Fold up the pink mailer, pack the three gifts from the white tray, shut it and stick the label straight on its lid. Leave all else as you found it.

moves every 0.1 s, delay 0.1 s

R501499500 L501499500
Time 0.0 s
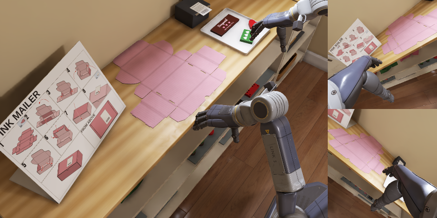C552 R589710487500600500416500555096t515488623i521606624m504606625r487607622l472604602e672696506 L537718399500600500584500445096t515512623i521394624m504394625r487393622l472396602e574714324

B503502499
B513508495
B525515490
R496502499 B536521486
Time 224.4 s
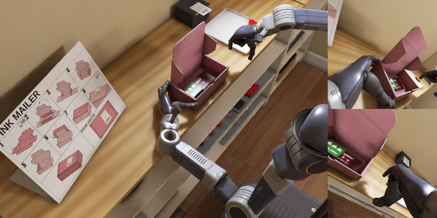C552 R573734507500600500423500564050t515502624i515591626m506543574r490540566l478539559e672701505 L513745459565522573574506433096t515522618i521385619m504388622r487390620l471394601e555745350

R521504548500497500500e525499490
R520505548501497500500e518498492
R520506549501497500500e514498494
R521506548500497500500e509498496
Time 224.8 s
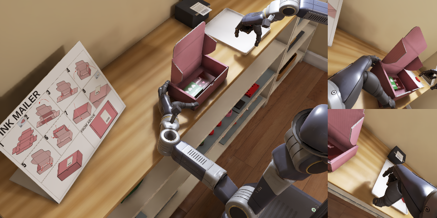C552 R583736529500600500420500560050t515502624i515591626m506543574r490540566l478539559e681700501 L513745459565522573574506433096t515522618i521385619m504388622r487390620l471394601e555745350

R521505548500497500500e504499498
R520505548501497500500e500499500
R520506548501497500500e496498503
R520506548501497500500e492498505
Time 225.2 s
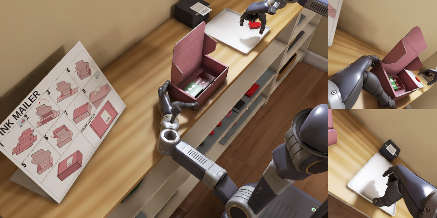C552 R592739550500600499418500557050t515502624i515591626m506543574r490540566l478539559e682699501 L513745459565522573574506433096t515522618i521385619m504388622r487390620l471394601e555745350

R520505548501497500500e488498507
R518505544501498500500e486497508
R511503526
R504500508
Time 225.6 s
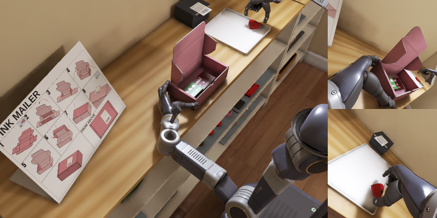C552 R600742570500600499416500554050t515502624i515591626m506543574r490540566l478539559e677698504 L513745459565522573574506433096t515522618i521385619m504388622r487390620l471394601e556745350

hold
hold
hold
Lm501504500r500508502
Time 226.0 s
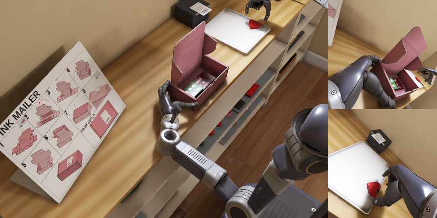C552 R600742571500600500416500554050t515502624i515591626m506543574r490540566l478539559e677698504 L513745459565522573574506433096t515522618i521385619m504388622r487390620l471394601e556745350

hold
R500499498
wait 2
R501505500500506500500
R502513501500513500500
R502519500500512500500
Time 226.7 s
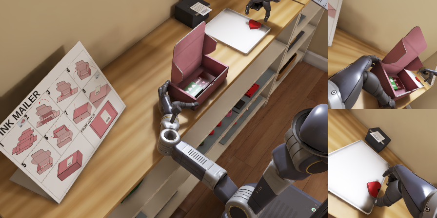C552 R601745572500600500421500562050t515502624i515591626m506543574r490540566l478539559e678699503 L513745459565522573574506433096t515522618i521385619m504388622r487390620l471394601e555745350

R501521499500507500500
R500517499
R500512498
R500505498
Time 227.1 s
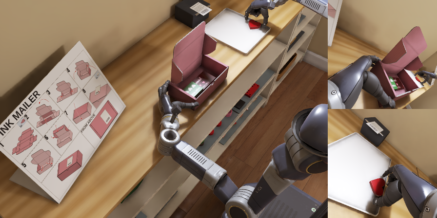C552 R601753572500600499425500566050t515502624i515591626m506543574r490540566l478539559e677703501 L513745459565522573574506433096t515522618i521385619m504388622r487390620l471394601e555745350

R501501499
hold
Rt500505500i500496500
hold
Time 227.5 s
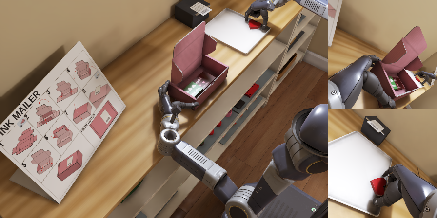C552 R601753572500600500425500566048t515503624i515590626m506543574r490540566l478539559e677704501 L513745459565522573574506433096t515522618i521385619m504388622r487390620l471394601e555745350

Rt500505500i500496500
Rt500505500i500496500
hold
Rt500504500i500496500
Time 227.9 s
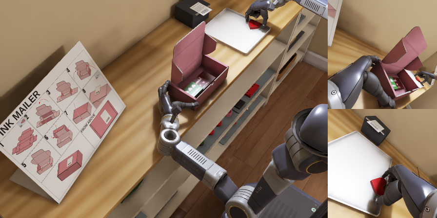C552 R601753572500600500425500566039t515510624i515585626m506543574r490540566l478539559e677704501 L513745459565522573574506433096t515522618i521385619m504388622r487390620l471394601e555745350

Rt500504500i500496500
Rt500504500i500496500
Rt500499500i501500500
Rt501503500i501496500
Rt501508499i501491499m500500497r500501498l501500498
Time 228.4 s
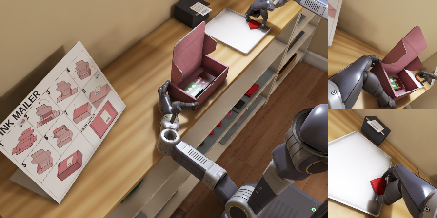C552 R601753572500600500425500566036t515511624i515582626m506543574r490540566l478539559e677704501 L513745459565522573574506433096t515522618i521385619m504388622r487390620l471394601e555745350

Rt501511499i501489499r500500497
Rm500500497r500500497l501501497
Rt500513499i500488499m500500497r500500497
R500497499m500500497r500500497l501500498
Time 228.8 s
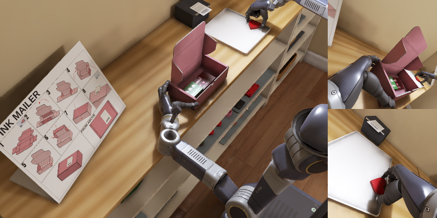C552 R601753572500600500425500566034t515513624i515580625m506543570r490540562l479540556e677704501 L513745459565522573574506433096t515522618i521385619m504388622r487390620l471394601e555745350

R500493499m500500497r500500497l500500498
R500488499t501512499m500500497r500500497l500500498e501492503
R500484498
R500481498m500500497r500501497l500501498
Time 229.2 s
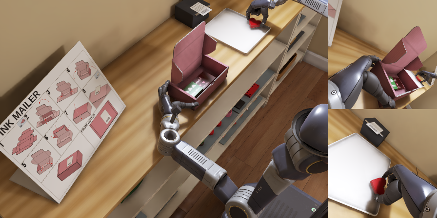C552 R601749572500600500425500566034t515513624i514580625m506543566r490540559l479540554e678701502 L513745459565522573574506433096t515522618i521385619m504388622r487390620l471394601e555745350

R500478499
R500481499
R500490498m500501498r499501499l500501498
hold
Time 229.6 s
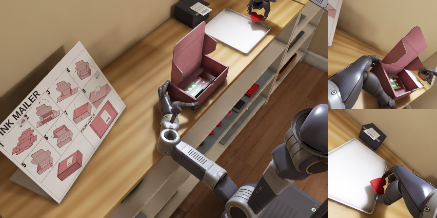C552 R601742571500600500425500566034t515513624i514580625m506544564r490541557l478541552e678698503 L513745459565522573574506433096t515522618i521385619m504388622r487390620l471394601e555745350

hold
R492496479t500512499m500501500r500502499
R484494459e511500494
R482493451500499500500e510500495 Lm499504501r501507502
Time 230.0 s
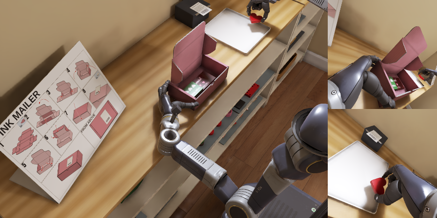C552 R597741563500600500425500566035t515513624i514580625m506545563r490543556l478542551e681699501 L513745459565522573574506433096t515522618i521385619m504388621r487390620l471394601e555745350

R482493451e507501496
R481494451500499500500e502502498
R481494452500499500500e499501500
R481494452e496501502
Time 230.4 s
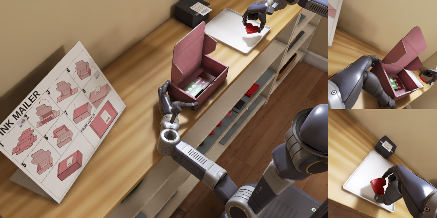C552 R589739542500600500424500565035t515513624i514580625m506545563r490543556l478542550e683699500 L513745459565522573574506433096t515522618i521385619m504388622r488390620l471394601e555745350

R481493452499499500500e492501504
R481494452e489501506
R481494452500499500500e485501507
R481494452e480501509
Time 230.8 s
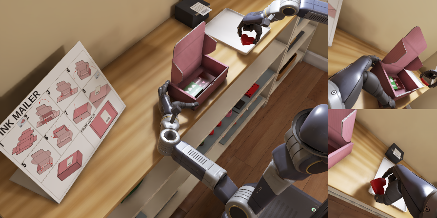C552 R580736521500600500423500564035t515513624i514580625m506545563r490543556l478542550e678700502 L513745459565522573574506433096t515522618i521385619m503388622r488390620l471394601e555745350

R480495452500499500500e475499511
R478496453
R476496455
R475498456
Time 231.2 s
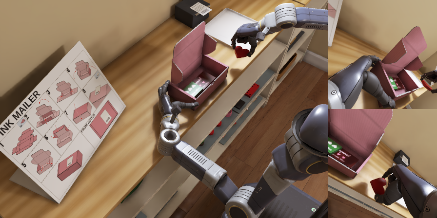C552 R570735501500600500423499564035t515513624i514580625m506545563r490543556l478542550e665700507 L513745459565522573574506433096t515522618i521385619m504388622r488390620l471394601e555745350

R473499456e451500508
R469499459e446497505
R465500464e443497500
R462501476e448498496
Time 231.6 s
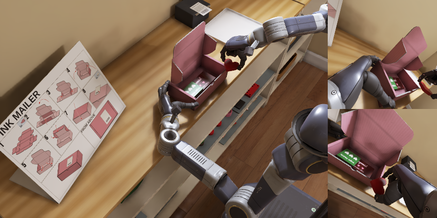C552 R557735484500600500423500564035t515513624i514580625m506545563r490543556l478542550e642700509 L513745459565522573574506433096t515522618i521385619m504388622r488390620l471394601e556745350

R460502488e457497494
R463502504e471496495
R470505515e485498497
R482515514 Lt498492502i500507503m501504501r500507502
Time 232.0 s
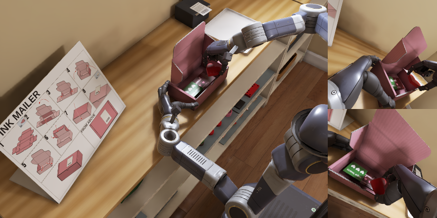C552 R540736484500600500423500564035t515513624i514580625m506545563r490543556l478542550e628698507 L513745459565522573574506433096t515522618i521385619m504388622r488390620l471394601e556745350

R492525509
R498528503
R500525500
R501519500e503507498
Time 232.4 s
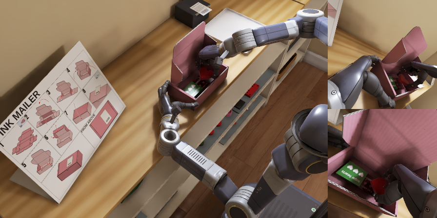C552 R538748486500600500423500564035t515513624i514580625m506545563r490543556l478542550e629704505 L513745459565522573574506433096t515522618i521385619m504388622r487390620l471394601e556745350

R501512500t500509499i501491499
R501505500t500503500i500497500
Rt500499500i500501500
Rt500498500i500502500
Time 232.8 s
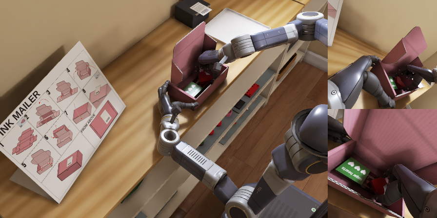C552 R538751486500600500423500564037t515512624i514582625m506545563r490543556l478542550e629705505 L513745459565522573574506433096t515522618i521385619m504388622r487390620l471394601e556745350

Rt500497500i500503500
Rt500496500i500504500
Rt500496500i500504500m500499505r500498504l500498504
Rm500500506l500499503
Rm500500506r500498507l501498505
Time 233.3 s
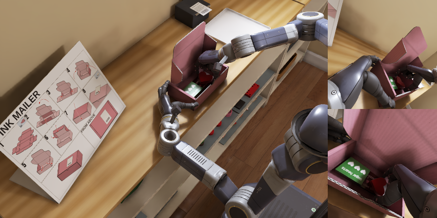C552 R538751486500600500423500564043t515507624i514587625m506544567r490542559l478540553e630705505 L513745459565522573574506433096t515522618i521385619m504388622r487390620l471394601e556745350

Rm500500506r500500504
Rm500499505r500500504l500500502
Rr500500502l500500502
Ri501500500r500500502
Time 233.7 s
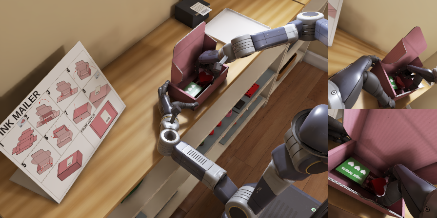C552 R538751486500600500423500564044t515507624i515587625m506544574r490541564l478539557e630705505 L513745459565522573574506433096t515522618i521385619m504388622r487390620l471394601e556745350

Rm500500501r500500502l500500502
Rl500500502
Rr500499501
hold
hold
R501500500l501500500
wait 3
R501493500
